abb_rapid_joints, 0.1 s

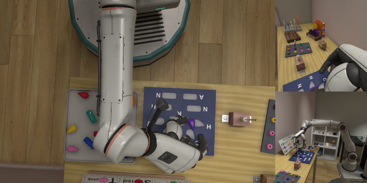R joints 10 21 77 20 92 -70, 648 101 112, -30 42 -86, 82 57 -1, 28, tips 21 32 177, 21 101 178, 9 62 106, -14 57 94, -31 56 85. Torso joints 285. Base. Camera 579 -42 1011, -7 1 -100, 15 99 0
MoveAbsJ [9.8,20.8,76.7,19.5,92.1,-70.4], vmax, fine, tool0;
g_MoveTo 28.0;
Set_thumb [21.0,32.1,176.5];
Set_index [21.4,100.7,178.2];
Set_middle [8.6,61.9,105.8];
Set_ring [-14.1,57.3,93.9];
Set_little [-30.6,55.7,84.9];
Set_torso [285.0];
Set_base [0.0,0.0,0.0];

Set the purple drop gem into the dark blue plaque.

MoveAbsJ [9.4,14.3,86.7,24.6,79.5,-60.8], vmax, fine, tool0;
g_MoveTo 28.2;
Set_thumb [21.1,31.8,176.5];
Set_index [20.9,101.0,178.2];
Set_middle [8.4,61.8,105.7];
Set_ring [-14.2,57.3,93.5];
Set_little [-30.3,55.7,85.0];
